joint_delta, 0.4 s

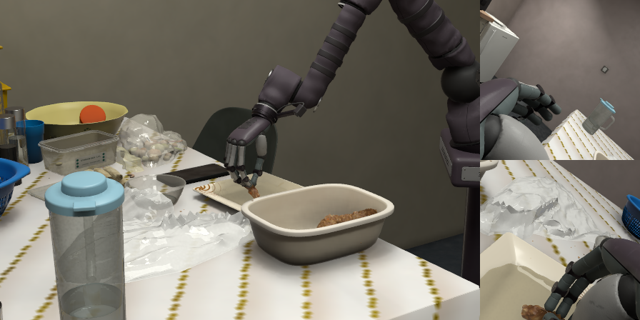R joints 42 16 -24 116 -65 -19 51, 365 -710 859, 15 2 -99, 71 -70 9, 1, tips 16 35 139, 21 51 140, 4 51 140, -12 47 136, -27 50 121. L joints -3 12 -10 116 93 54 -57, 534 39 1111, -2 -98 -21, -99 4 -13, 114, tips 15 24 137, 21 -109 141, 4 -109 141, -13 -110 136, -28 -111 118. Torso joints 475. Camera 2137 -490 1443, -95 -13 -29, -13 99 -1

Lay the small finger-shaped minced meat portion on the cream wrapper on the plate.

R473530483493589506427504t499496501i500503500m500504500r500507500l500505500
